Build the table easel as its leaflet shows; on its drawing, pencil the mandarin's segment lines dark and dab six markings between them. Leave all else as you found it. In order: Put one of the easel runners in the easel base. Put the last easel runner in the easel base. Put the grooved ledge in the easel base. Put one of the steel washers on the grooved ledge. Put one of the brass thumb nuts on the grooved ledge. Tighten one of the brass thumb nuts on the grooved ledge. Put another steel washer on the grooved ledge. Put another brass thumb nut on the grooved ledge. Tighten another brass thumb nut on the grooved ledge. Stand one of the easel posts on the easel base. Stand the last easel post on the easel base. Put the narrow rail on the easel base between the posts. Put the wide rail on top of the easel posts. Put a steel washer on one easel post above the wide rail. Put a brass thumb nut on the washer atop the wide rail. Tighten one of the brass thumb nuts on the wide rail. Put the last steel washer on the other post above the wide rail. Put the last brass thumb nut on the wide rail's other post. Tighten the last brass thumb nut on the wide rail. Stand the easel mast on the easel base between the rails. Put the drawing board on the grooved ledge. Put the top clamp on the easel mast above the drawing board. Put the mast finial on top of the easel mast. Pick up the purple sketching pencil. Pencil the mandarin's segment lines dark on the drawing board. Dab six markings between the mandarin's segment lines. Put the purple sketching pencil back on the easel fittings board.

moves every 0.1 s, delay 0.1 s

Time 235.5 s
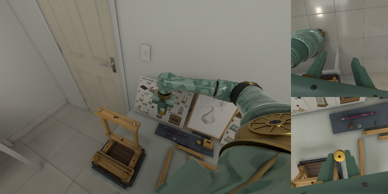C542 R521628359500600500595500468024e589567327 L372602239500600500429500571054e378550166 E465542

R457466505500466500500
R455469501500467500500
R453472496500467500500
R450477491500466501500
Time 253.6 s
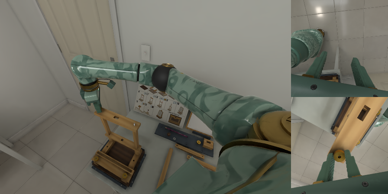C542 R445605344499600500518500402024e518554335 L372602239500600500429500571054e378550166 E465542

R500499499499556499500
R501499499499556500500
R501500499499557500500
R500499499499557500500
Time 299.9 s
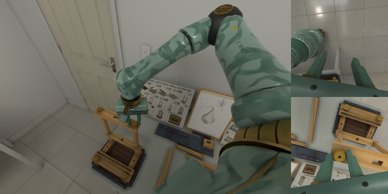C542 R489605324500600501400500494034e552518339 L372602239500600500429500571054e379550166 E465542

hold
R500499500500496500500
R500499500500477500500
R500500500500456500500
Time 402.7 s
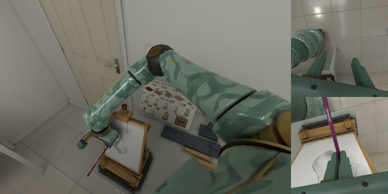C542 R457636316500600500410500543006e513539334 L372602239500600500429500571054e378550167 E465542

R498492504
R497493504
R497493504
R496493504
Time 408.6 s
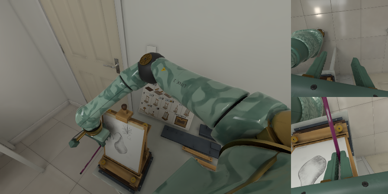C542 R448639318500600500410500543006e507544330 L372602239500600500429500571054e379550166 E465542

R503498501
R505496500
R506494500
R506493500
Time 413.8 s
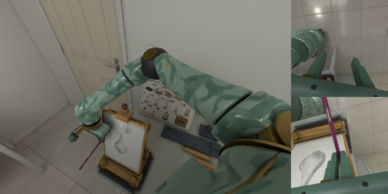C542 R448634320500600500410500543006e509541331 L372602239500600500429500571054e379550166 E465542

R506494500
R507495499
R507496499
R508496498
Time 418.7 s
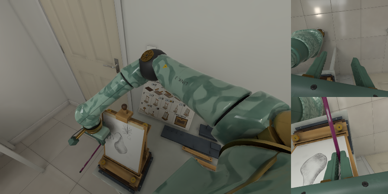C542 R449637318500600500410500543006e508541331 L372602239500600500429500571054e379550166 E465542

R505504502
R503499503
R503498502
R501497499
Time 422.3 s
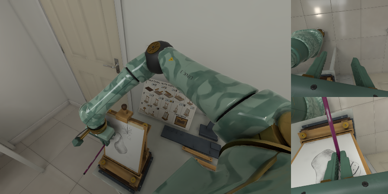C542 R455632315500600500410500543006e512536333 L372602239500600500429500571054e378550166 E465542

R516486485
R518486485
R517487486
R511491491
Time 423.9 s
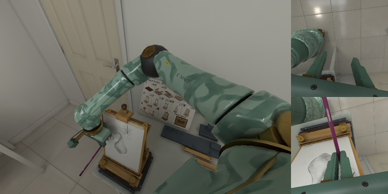C542 R449635316501600500410501543006e508540331 L372602239500600500429500571054e378550166 E465542

R500504509
R502501506
R502500503
R502499502
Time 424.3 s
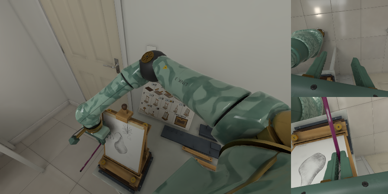C542 R448637320500600500410500543006e508542331 L372602239500600500429500571054e378550166 E465542

R502498502
R502498501
R500498498
R499498495
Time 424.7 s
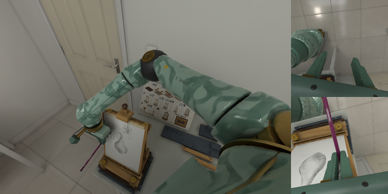C542 R448636320500600500410500543006e508542331 L372602239500600500429500571054e379550167 E465542

R503503493
R508509494
R509508498
R506503502
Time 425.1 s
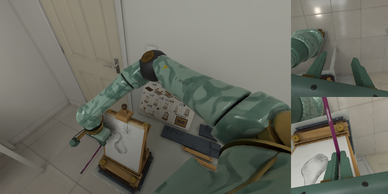C542 R450638318500600500410500543006e508542331 L372602239500600500429500571054e379550167 E465542

hold
R502500502
R502499502
R502498501
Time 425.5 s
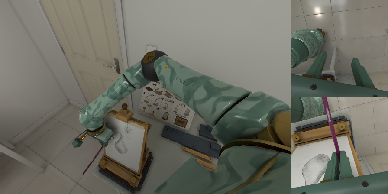C542 R451639318500600500410500543006e509543332 L372602239500600500429500571054e379550167 E465542

R500497498
R499497496
R501494497
R504492501
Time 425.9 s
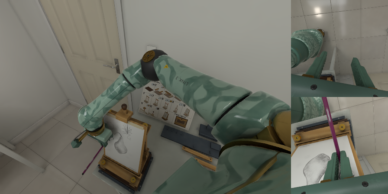C542 R451638317500600500410500543006e509542331 L372602239500600500429500571054e378550166 E465542

R505494504
R504499504
R503500503
hold
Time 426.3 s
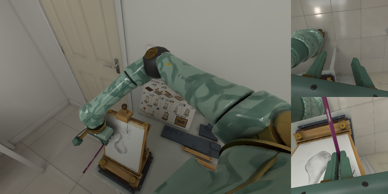C542 R452636318500600500410500543006e510540332 L372602239500600500429500571054e378550167 E465542

R502499501
hold
R500498498
R500497495
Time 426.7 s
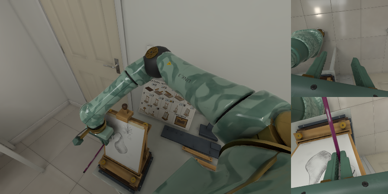C542 R452636318500600500410500543006e511540333 L372602239500600500429500571054e379550166 E465542

R503495495
R508494499
R508497502
R505500504
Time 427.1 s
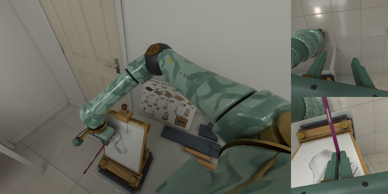C542 R454634317500600500410500543006e512538333 L372602239500600500429500571054e379550167 E465542

R502500503
R502499502
hold
R502498501
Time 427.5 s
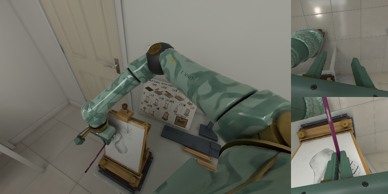C542 R455634318500600500410500543006e513538334 L372602239500600500429500571054e379550167 E465542

R500498498
R498497495e495495497
R498498495e495496497
Re497497498
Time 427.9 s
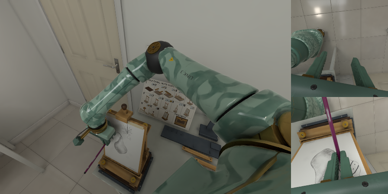C542 R454633316500600500410500543006e512537333 L372602239500600500429500571054e378550166 E465542

hold
hold
hold
hold
R503495494
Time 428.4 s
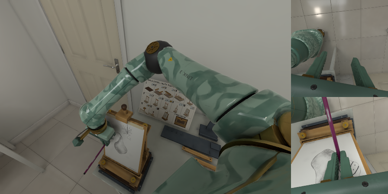C542 R454633316500600500410500543006e511536333 L372603239500600500429500571054e378550166 E465542

R506491488
R512488485
R516486484
R518485485
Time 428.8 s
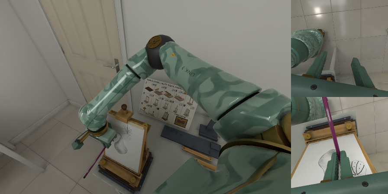C542 R458630311500600500410500543006e512533333 L372603239500600500429500571054e379550167 E465542

R517487486
R511491491
R505496496
hold
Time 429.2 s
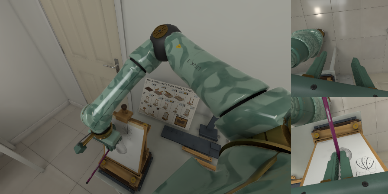C542 R463625307500600500410500543006e515527333 L372603239500600500429500571054e378550167 E465542

hold
R506502488500497500500
R514505478500493500500
R529509476500489500500
R541512480500486500500
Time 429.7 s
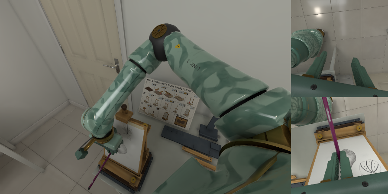C542 R466626302500600500408500539006e514526333 L372603239500600500429500571054e379550166 E465542

R539511486500487500500
R530509489499490500500e497491496
R524507490499492500500e516517509 Le500501499
R523506491499491500500e555569526
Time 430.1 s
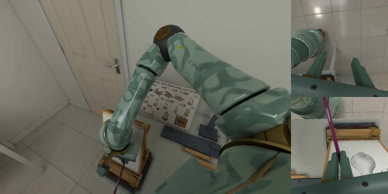C542 R481631295500600500402500522006e516526334 L372602239500600500429500571054e378550166 E465542

R533509493501490500500e566581523
R546513493502487500500e551553509
R550517493501484500500e548535502
R549519498501483500500e561534497
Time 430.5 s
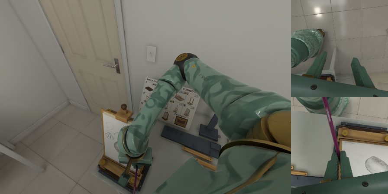C542 R495634291500600500400500506006e538550341 L372602239500600500429500571054e378550166 E465542

R545521512501484500500e570527492
R541522527500484500500e570514487
R535524537500483499500e560501487
R529523542500483499500e546493488
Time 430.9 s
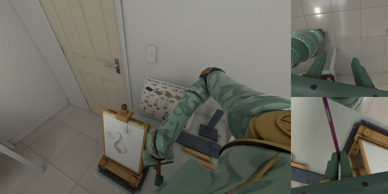C542 R514643296500600500402500481006e566561339 L372602239500600500429500571054e378550166 E465542

R525522544501483500500e534489490
R524521544501483500500
R525521544500483500500
R525522545500483500500e520499490
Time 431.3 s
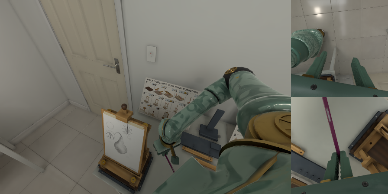C542 R525653314500600500410500457006e582557334 L372602239500600500429500571054e379550166 E465542

R525522545500483500500
R525521544501482500500
R525521544501482500500
R525522544500483500500
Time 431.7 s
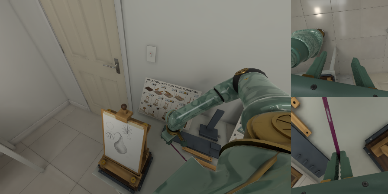C542 R536662333500600500423500436006e588557331 L372602239500600500429500571054e378550166 E465542

R525522544500483500500
R525522543500482500500
R525523543501482500500
R523526541501483500500
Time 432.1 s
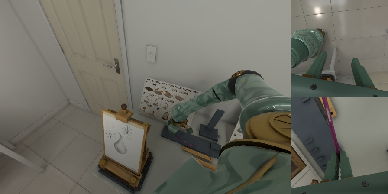C542 R546672352500600499441500419006e586559332 L372602239500600500429500571054e378550166 E465542

R517525530501487500500
R509522515500493500500
R503515505
R500508501501499500500
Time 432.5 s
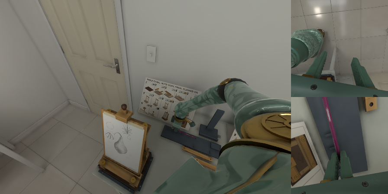C542 R554682365500600500457500410006e579568332 L372602239500600500429500571054e378550166 E465542

hold
hold
hold
R501500499
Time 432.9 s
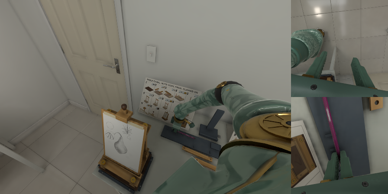C542 R554685365500600501457501409006e578570332 L372602239500600500429500571054e378550166 E465542

R501502499
R500504499
R500505500
R500504500
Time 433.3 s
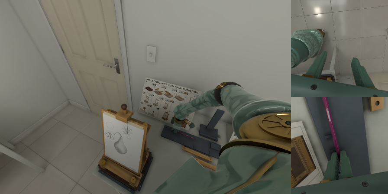C542 R554686365500600500457500409006e578571332 L372602239500600500429500571054e378550166 E465542

R500504500
R500505500
R500505499
R500504499
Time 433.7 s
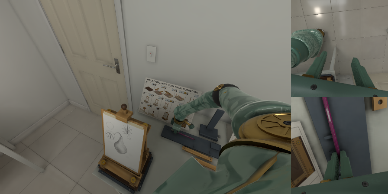C542 R554688365500600500457500410006e577572331 L372602239500600500429500571054e378550166 E465542

R500500500
hold
hold
hold
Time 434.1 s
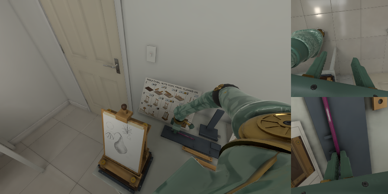C542 R554688365500600500457500409006e576573331 L372602239500600500429500571054e378550166 E465542

hold
hold
R500500499500500500512
hold
hold
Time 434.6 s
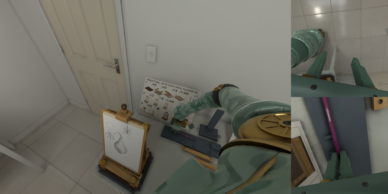C542 R554688365500600501457501409006e577572331 L372602239500600500429500571054e378550166 E465542

hold
R500493500
R500480500
R500465500500500500520
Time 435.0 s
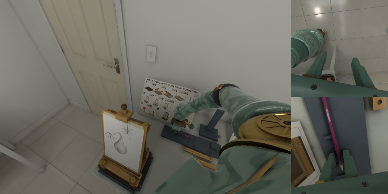C542 R554687365500600501458501409018e577572331 L372602239500600500429500571054e378550166 E465542

R500455500
R500449500500500500522
R500446500
R500456500
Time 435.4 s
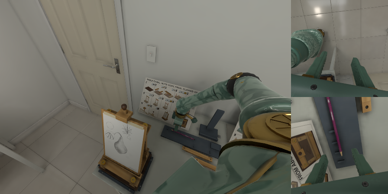C542 R554669365500600501457501410060e587559331 L372602239500600500429500571054e378550166 E465542

R500477500
hold
R500500500
hold
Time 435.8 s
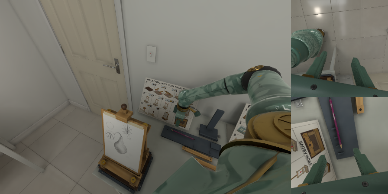C542 R554658365500600501457501410060e593553329 L372602239500600500429500571054e378550167 E465542

hold
hold
hold
hold
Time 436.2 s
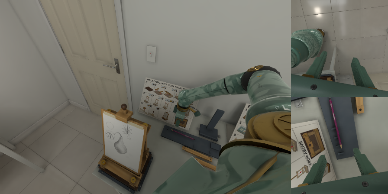C542 R554658365500600501457501410060e593553329 L372602239500600500429500571054e378550167 E465542

hold
hold
hold
hold
